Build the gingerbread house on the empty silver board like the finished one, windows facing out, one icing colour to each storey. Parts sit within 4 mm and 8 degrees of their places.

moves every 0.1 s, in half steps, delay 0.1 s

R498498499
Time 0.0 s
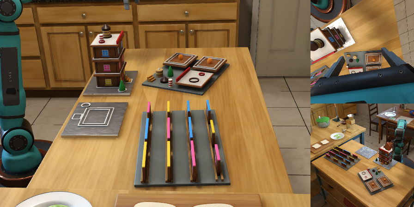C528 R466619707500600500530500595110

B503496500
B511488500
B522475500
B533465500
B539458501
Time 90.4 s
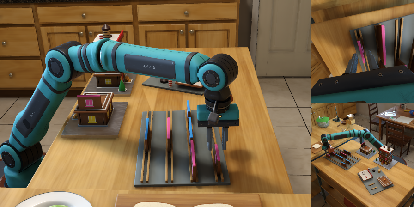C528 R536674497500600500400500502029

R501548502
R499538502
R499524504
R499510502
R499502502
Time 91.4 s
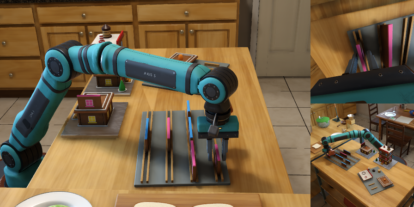C528 R536682497500600500400500502022

hold
hold
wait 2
R499482502
R495462506
R488432514498502501500
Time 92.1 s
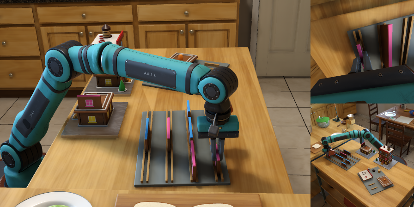C528 R536681497500600500400500502008

R473408529498506501500
R448396556498518501500
R421396583500530500500
R396410607500546500500
R382426621500558500500
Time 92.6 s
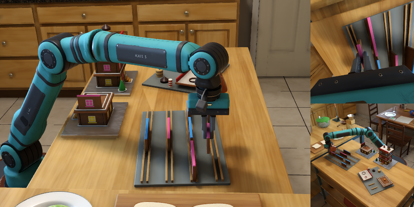C528 R526664507500600500401500515008

R374444628500566500500
R371458633500570500500
R368468636500570500500
R366476639500572500500
R364482637502572499500
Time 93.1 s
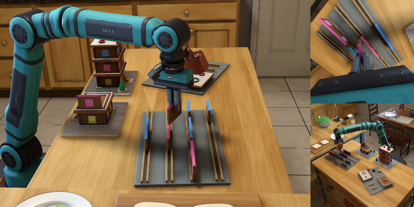C528 R502655531500600499417500556008

R366486639502572499500
R366490637502572499500
R366492637500572500500
R366494637500572500500
R366496637500572500500
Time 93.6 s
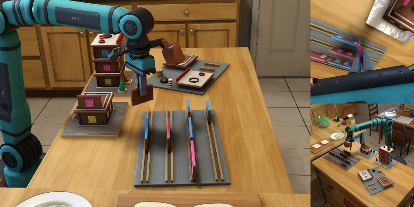C528 R476654557500600499453501588008

R366498637502572499500
R366500637502570499500
R367502634502564499500
R374508628501554502500
R388516613501540502500
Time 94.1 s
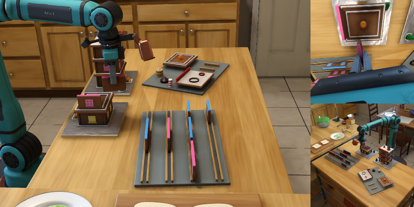C528 R451654582500600500495500600008

R408526595501526502500
R433532568
R455534545502506499500
R474528525
R487520512
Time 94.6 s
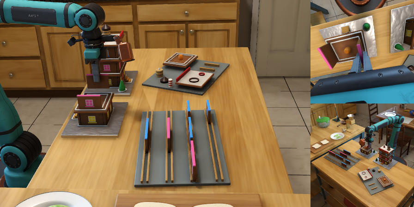C528 R437660595500600500507500600008

R493510504
hold
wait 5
R498498499
hold
hold
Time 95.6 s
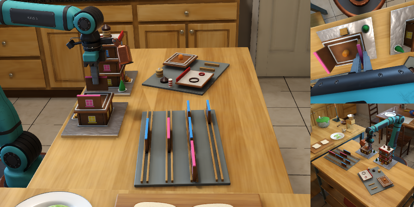C528 R437662596500600500507500600008

hold
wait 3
R498502501
R498506501
R498510501
R498512501
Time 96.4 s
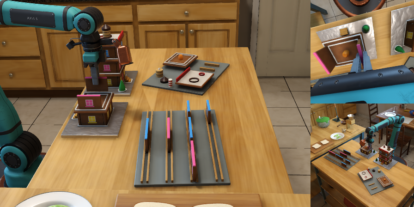C528 R437663595500600500507500600008

R498514501
R498514501
R498512501
hold
hold
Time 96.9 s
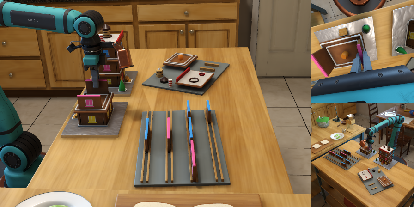C528 R437665595500600500507500600008

hold
hold
R498498501500500500521
hold
hold
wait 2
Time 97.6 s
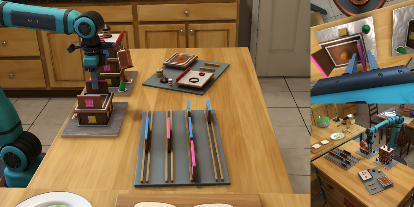C528 R437665595500600500507500600029

hold
R500480500
R503460497
R518434482500492500500
R536420462500480500500
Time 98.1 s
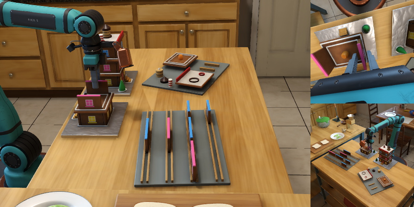C528 R437662595500600500507500600029

R568424434500458500500
R594440409500436500500
R613466391500418500500
R621488382500406500500
R622504379500402500500
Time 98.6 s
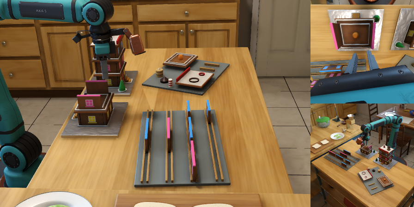C528 R452651581500600501474499596029

R622514377498400499500
R622522379498400499500
R622528379499400498500
R621534382500400500500
R619540382500402500500
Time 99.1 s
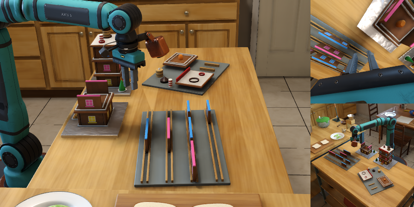C528 R476654559500600500420500560029

R614548388500408500500
R605556397499418498500
R587562413499438498500
R568564434498458499500
R545558457498476499500
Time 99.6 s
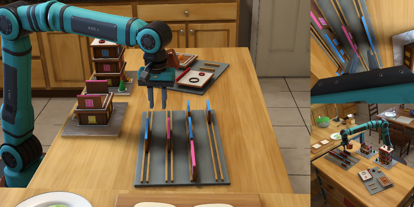C528 R497664539500600501400500509029

R526548475
R511534488
R503520497
R500510500500500500500
hold
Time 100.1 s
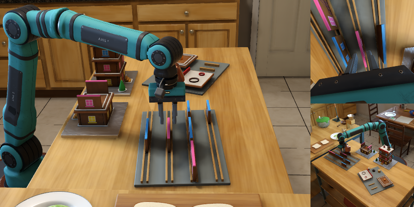C528 R502673534500600500400500502029

hold
hold
hold
R498514501
R498530501
R498546501
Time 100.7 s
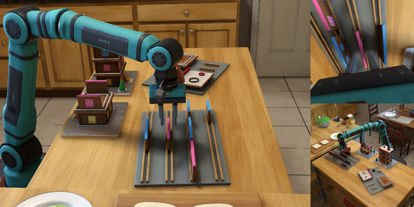C528 R502674534500600500400500502029

R498548501
R498538501
R499526502
hold
hold
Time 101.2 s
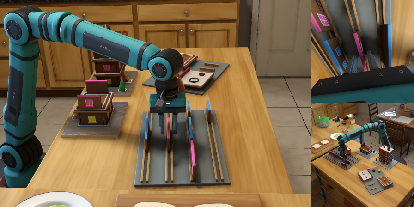C528 R502682534500600500400500502029

hold
hold
R498498501500500500479
hold
hold
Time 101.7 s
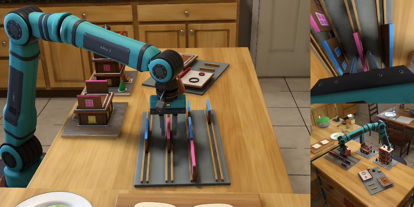C528 R502682534500600500400500502008

hold
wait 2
R499484502
R499466502500502500500
R495436506500512500500
R490414509500528500500
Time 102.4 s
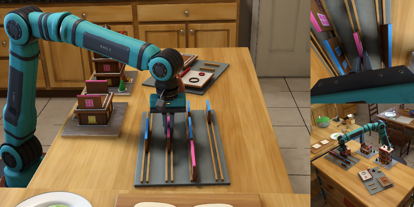C528 R502679534500600500400500503008

R480406517500552500500
R472414523500574500500
R464430532500590500500
R457446538500596500500
R452462542500598500500
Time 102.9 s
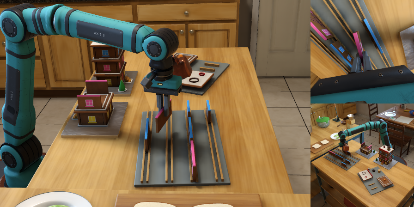C528 R497664538500600500411500547008

R449474545500598500500
R447482547500600500500
R447488547500600500500
R446492548500600500500
R446494548498600501500
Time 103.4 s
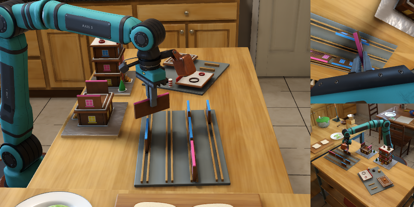C528 R487661547500600500458500591008

R444494548498600501500
R446494548498600501500
R446494548500600500500
R446494548500600500500
R446494548500600500500
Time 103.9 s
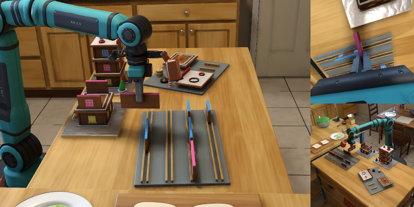C528 R477660555500600500523500597008

R444494548500600500500
R446496548500600500500
R446496548500600500500
R446496548500600500500
R446496548500600500500
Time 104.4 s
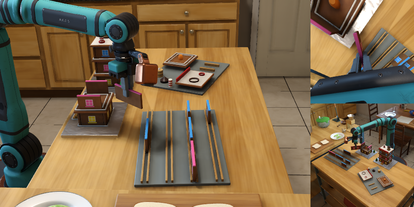C528 R467660564500600500578500562008

R442496549500600500500
R440498551500598500500
R434500558500588500500
R432502558500572500500
R438506552500548500500
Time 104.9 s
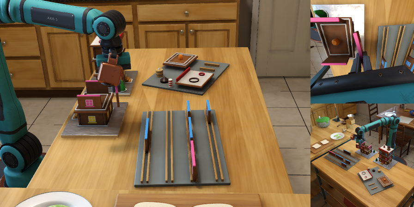C528 R455660574500600500600499505008

R452508542501528502500
R470510526
R483508513
R492504507500500500500
hold
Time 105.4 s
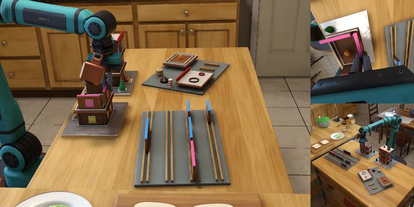C528 R449662579500600500600500493008

hold
R498498501500500500500
hold
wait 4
R496500501
R494504502
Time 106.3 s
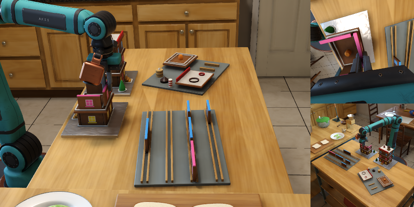C528 R449662579500600500600500493008

R492508500500502500500
R490510501
R490512501
R492512500
R494512502
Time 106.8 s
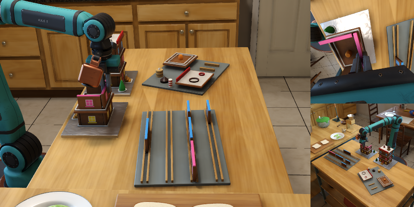C528 R447664579500600500600500492008

hold
R498504501
hold
hold
hold
R498498501500500500521
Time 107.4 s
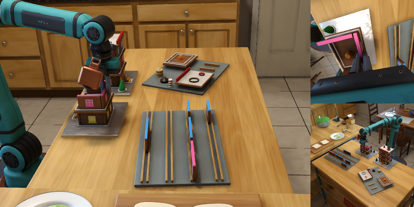C528 R447665579500600500600500492008

hold
hold
hold
hold
hold
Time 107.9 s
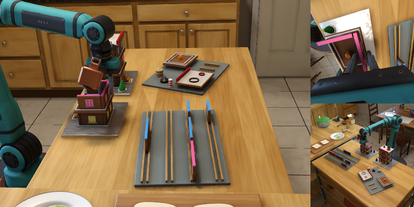C528 R447665579500600500600500492029

R498480501
R501460498
R511428486
R526410467
R554416436
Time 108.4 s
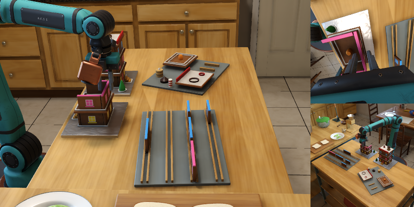C528 R449657578500600500600500492029

R580440405500498500500
R602476381
R611506368500496500500
R613526363
R613534361
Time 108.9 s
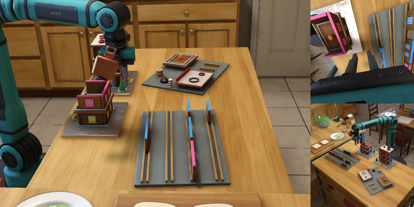C528 R467652557500600501600500494029

R613538361498498499500
R613540363498496499500
R613540363
R614540365499496498500
R613542363
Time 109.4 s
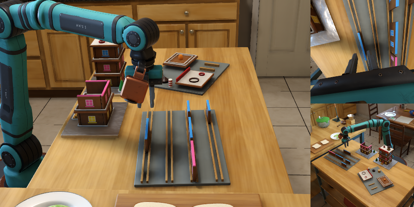C528 R489659531500600500600500496029

R612542366500496500500
R609542369
R603542377
R591538393
R577534408
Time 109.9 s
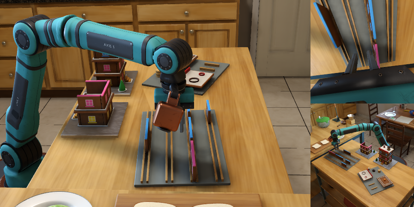C528 R510668507499600501600501498029

R557528433
R540522452
R523516474
R513510488
R505506496
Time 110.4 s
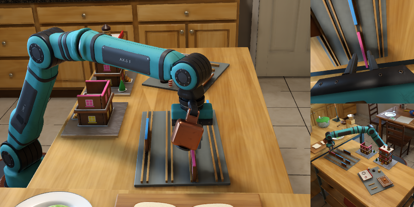C528 R518672497500600500600500498029

hold
hold
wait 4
R497496505
hold
hold
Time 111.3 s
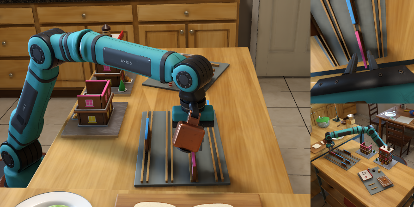C528 R519673497500600500600500498029

hold
hold
R499514502
R499530502
R499544502
R501548502
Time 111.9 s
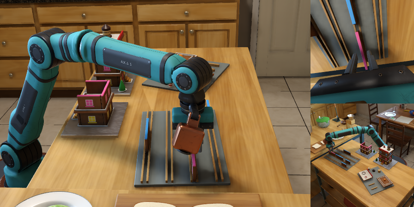C528 R519677497500600500600500498029

R499536502
R499524502
R499510502
hold
R499500502
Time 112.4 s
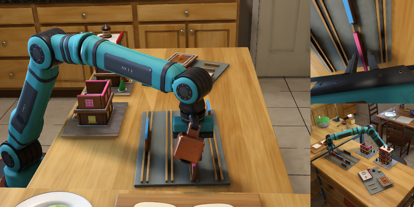C528 R519682497500600500600500498029

hold
hold
hold
R499496502499500498480
hold
hold
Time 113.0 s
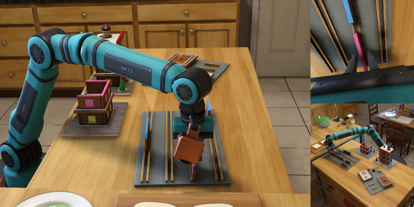C528 R519682497500600500600500498008

hold
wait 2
R499482502
R499464502
R497432503
R495402506
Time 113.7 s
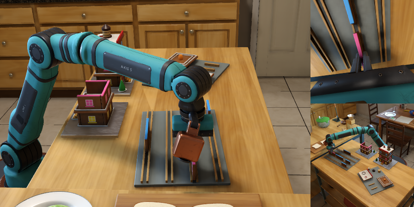C528 R519679497500600500600500498008

R487368512
R476346524
R455340543
R433350562
R407384587500502500500
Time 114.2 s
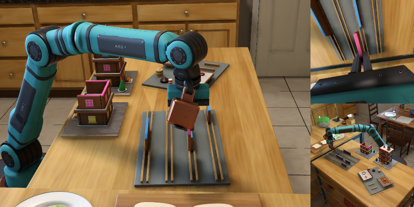C528 R513652502501600500600499498008

R387420603
R373450618
R366466622500502500500
R364476625
R364478625
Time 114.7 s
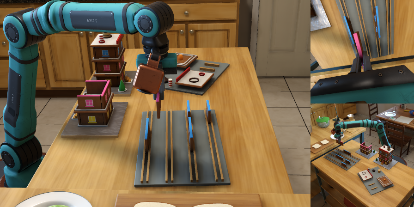C528 R490641522501600500600499496008

R364480625501502502500
R362478625501502502500
R362478625
R362478625500502500500
R362478623500502500500
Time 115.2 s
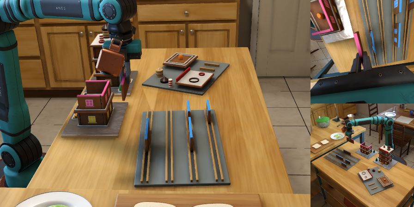C528 R464638545500600500600500495008

R364480623
R364480623501502502500
R364484623501502502500
R369502619
R377528610500502500500
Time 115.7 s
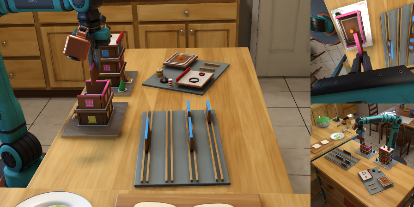C528 R438635568500600500600500494008

R399568589
R424602567
R451616544
R470614526
R483590513
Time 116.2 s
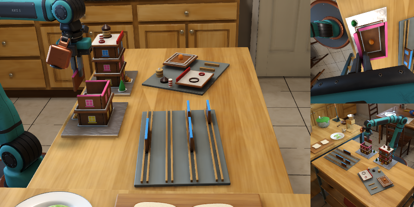C528 R424652581500600500600500493008

R492568507
R495542504
R498524501
R498512501
hold
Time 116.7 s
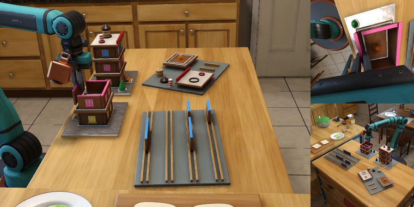C528 R423661582500600500600500493008

hold
R498498501
hold
hold
hold
hold
R498498499
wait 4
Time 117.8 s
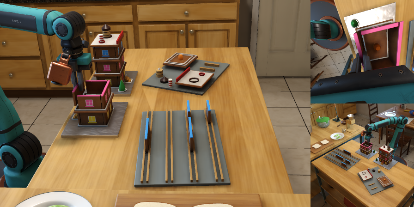C528 R423662581500600500600500493008

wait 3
R500500500
R504504499
R506508500
R506512500
R504512501
R502512499
R500512500
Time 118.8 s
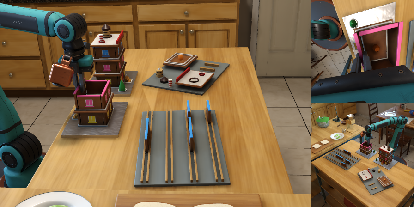C528 R424664581500600500600500493008

R500508500
hold
hold
hold
R498498501500502500521
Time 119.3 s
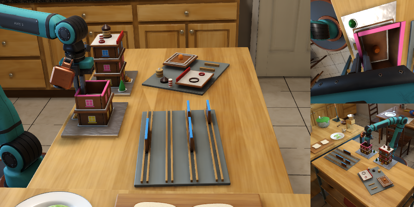C528 R424665581500600500600500493008

hold
hold
hold
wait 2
R498480501500500500513
R502460506500498500500
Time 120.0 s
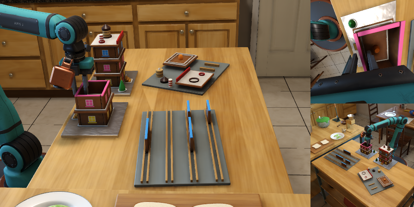C528 R424665581500600500600500492029

R515430521500494500500
R532414545500486500500
R559418578502472499500
R583438609502458499500
R600470629502446499500
